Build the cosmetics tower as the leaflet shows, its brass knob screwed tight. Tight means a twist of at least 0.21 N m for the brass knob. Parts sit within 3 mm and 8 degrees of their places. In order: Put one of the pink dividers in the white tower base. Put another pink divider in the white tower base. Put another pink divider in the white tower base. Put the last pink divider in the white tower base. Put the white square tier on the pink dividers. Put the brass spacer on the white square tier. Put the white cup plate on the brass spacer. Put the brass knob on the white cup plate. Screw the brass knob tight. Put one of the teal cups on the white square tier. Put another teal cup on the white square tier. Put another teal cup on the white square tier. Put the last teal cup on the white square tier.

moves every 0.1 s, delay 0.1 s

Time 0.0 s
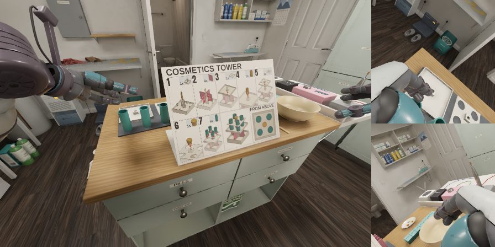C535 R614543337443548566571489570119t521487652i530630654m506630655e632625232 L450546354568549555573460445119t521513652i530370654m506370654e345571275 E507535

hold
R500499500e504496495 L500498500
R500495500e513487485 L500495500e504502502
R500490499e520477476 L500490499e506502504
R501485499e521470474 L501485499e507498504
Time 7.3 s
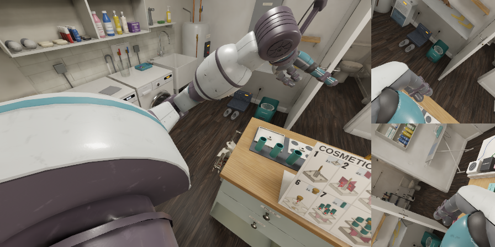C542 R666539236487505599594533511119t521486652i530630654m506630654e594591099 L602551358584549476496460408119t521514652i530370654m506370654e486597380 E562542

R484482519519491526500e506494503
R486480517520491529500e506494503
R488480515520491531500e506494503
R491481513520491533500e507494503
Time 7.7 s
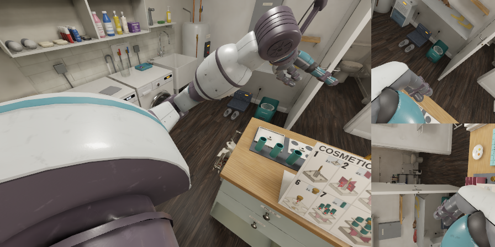C542 R659530244479472594574558534119t521486652i530630654m506630654e597589100 L603551358584549476496460408119t521514652i530370654m506370654e486597380 E562542

R495480511519491535500e507493503
R499482509519491537500e507493503
R503481507518492538500e506492503
R506487506517492540500e506492502
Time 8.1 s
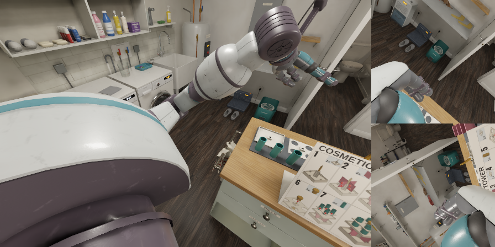C542 R657521248490440579536572559119t521486652i530630654m506630654e600586101 L602551358584549476496460408119t521514652i530370654m506370654e486597380 E562542

R509487505517492541500e506491502
R511491504517492542500e506491501
R512492503516493542500e505491501
R512495502514493542500e504490500
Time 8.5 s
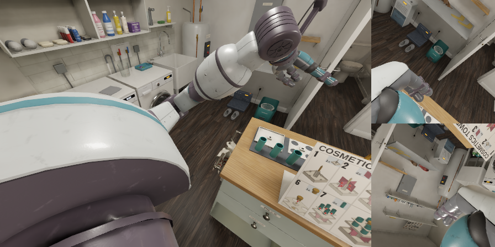C542 R662515249522425563488562578119t521486652i530630654m506630654e602582102 L602551358584549476496460408119t521514652i530370654m506370654e486597380 E562542

R510495501514493541500e503489499
R509499501514493542500e502489498
R507504501513493542500
R506505501512493541500
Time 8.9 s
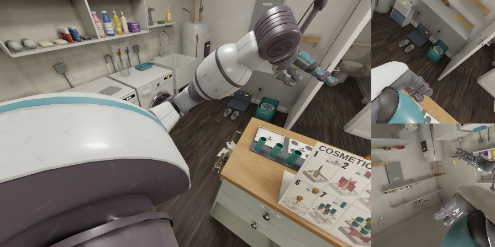C542 R668514250558437552453526584119t521486652i530630654m506630654e603578102 L602551358584549476496460408119t521514652i530370654m506370654e486597380 E562542

R504509501511494541500
R503512502510495541500
R500515502509495540500
R498519503508495540500e500489496
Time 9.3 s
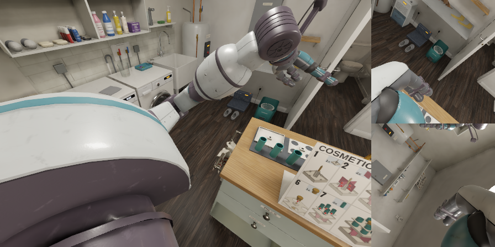C542 R671519250581471550443481580119t521486652i530630654m506630654e604574101 L603551358584549476496460408119t521514652i530370654m506370654e486597380 E562542

R495521503507495539500e499491496
R493523504506496539500
R490523503505497538500
R488527503504497537500
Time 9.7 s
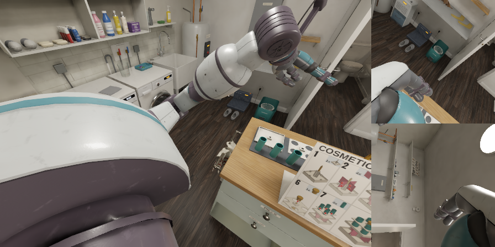C542 R670528251583511555459444573119t521486652i530630654m506630654e603570099 L602551358584549476496460408119t521514652i530370654m506370654e486597380 E562542

R485526503504498536500
R483526502503498535500
R482525502502499533500
R481524501501499532500
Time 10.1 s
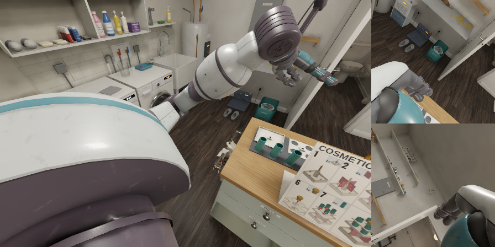C542 R663541253566547559491427568119t521486652i530630654m506630654e603566097 L602551358584549476496460408119t521514652i530370654m506370654e486597380 E562542

R479522501500499530500
R479520500499500528500
R478519499499500526500
R478518499499500525500e498492496
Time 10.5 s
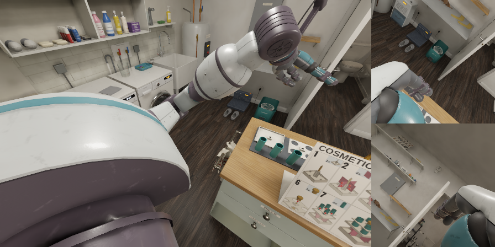C542 R654551253541569560521429567119t521486652i530630654m506630654e602564096 L602551358584549476496460408119t521514652i530370654m506370654e486597380 E562542

R479516498499500523500e498491496
R481513498498500520500e499493497
R483512498498500518500e499496498
R484509499498500516500e500496500
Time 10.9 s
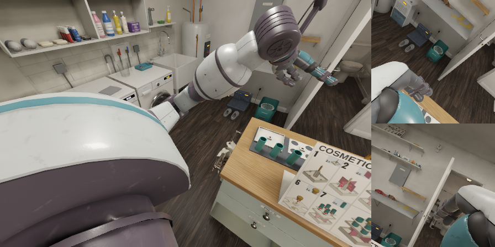C542 R644558253517579559543440568119t521486652i530630654m506630654e601561094 L602551358584549476497460408119t521514652i530370654m506370654e486597380 E562542

R485508499499500514500
R487507498499500511500
R490506498499500509500
R493504499499500507500
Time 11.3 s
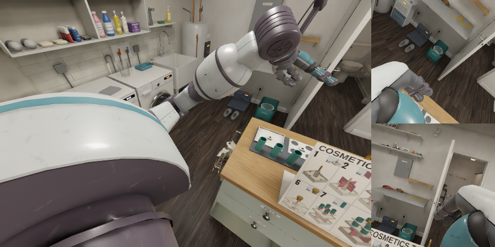C542 R638562252501582558554451569119t521486652i530630654m506630654e601560094 L602551358584549475496460408119t521514652i530370654m506370654e486597380 E562542

R495502500499500505500
hold
R499500500
hold
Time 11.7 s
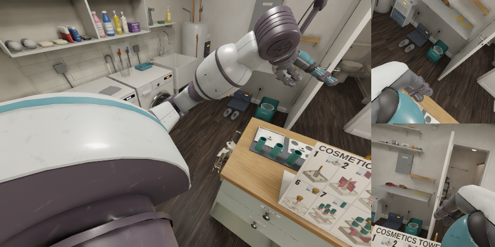C542 R635563252495582557557456569119t521486652i530630654m506630654e601560094 L602551358584549476496460408119t521514652i530370654m506370654e486597380 E562542

hold
E494500
E474500
E443500
E407501
E377502
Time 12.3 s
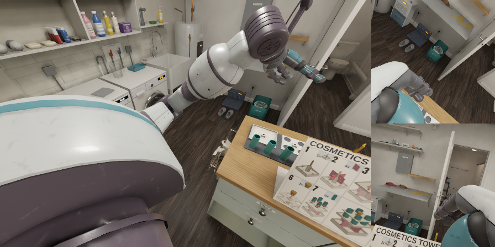C542 R633563262491582556552456573119t521486652i530630654m506630654e611560102 L592551366585549482504460408119t521514652i530370654m506370654e474597379 E558542

E356503
E350503
E356502
E377502
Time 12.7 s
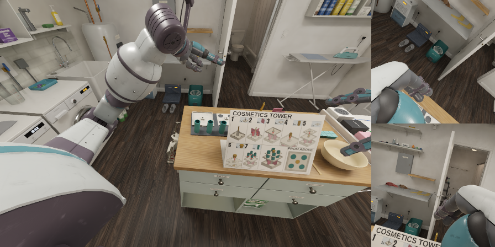C543 R598563325463582543507456590119t521486652i530630654m506630654e661560176 L510551394583549528550460423119t521514652i530370654m506370654e402596345 E527543

E409501
hold
hold
hold
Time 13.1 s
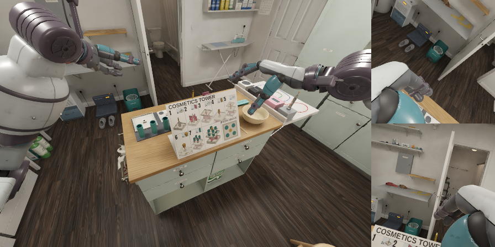C543 R549563358448582524469456584119t521486652i530630654m506630654e668560249 L440551382563549560578460451119t521514652i530370654m506370654e363596292 E502543

hold
hold
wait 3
B500502501
B500504502
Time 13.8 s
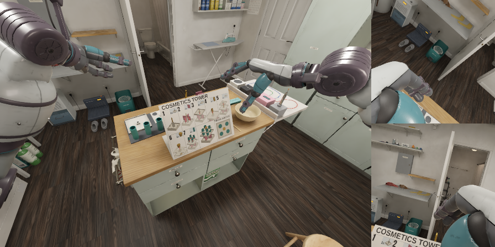C543 R545563359448582522466456583119t521486652i530630654m506630654e668560254 L435551381561549562579460454119t521514652i530370654m506370654e361596288 E500543

B500507503
B500510504
B501513505
B501515506
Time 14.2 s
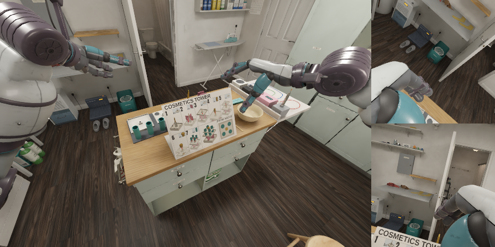C543 R545563359448582522466456583119t521486652i530630654m506630654e668560254 L435551381561549562579460454119t521514652i530370654m506370654e362596288 E500543

B501518507
B500521508
B500523509
B501525510
